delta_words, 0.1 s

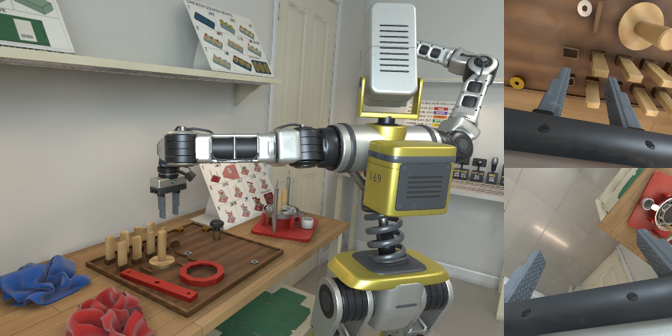R 502 4 1338, 0 100 0, -97 0 -26, 110. L -255 383 1126, 1 100 0, -61 1 -79, 42. Base. Camera 522, 1 20 98, 100 -4 0

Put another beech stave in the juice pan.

R right 0 L left 14 down 12 near 12 ccw 3 B500500500
